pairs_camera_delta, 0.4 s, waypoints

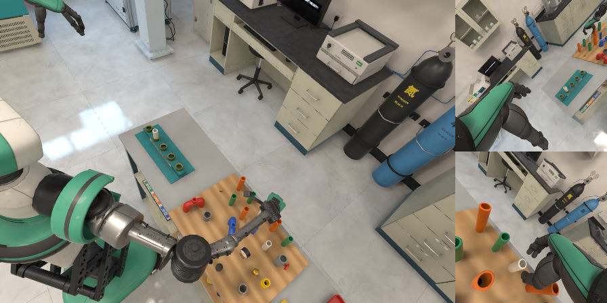R 167 245 1089, -15 56 82, 58 -62 53, 37, tips 15 21 124, 23 73 125, 6 73 126, -10 40 65, -22 39 59. L -550 -394 836, -15 55 82, -91 24 -33, 96, tips 15 12 123, 21 -106 124, 4 -106 125, -13 -107 122, -28 -104 102. Base. Camera 1111, 15 -56 -82

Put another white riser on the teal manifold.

R: position x=-6 y=+16 z=+26 rotation rx=+0.4 ry=+0.3 rz=+0.4 grip=-16 thumb thumb_x=+0 thumb_y=+8 thumb_z=+0 index index_x=+0 index_y=-8 index_z=+0 middle middle_x=+0 middle_y=-10 middle_z=+0 ring ring_x=+0 ring_y=+0 ring_z=+0 little little_x=+0 little_y=+0 little_z=+0 | L: position x=+0 y=+0 z=+0
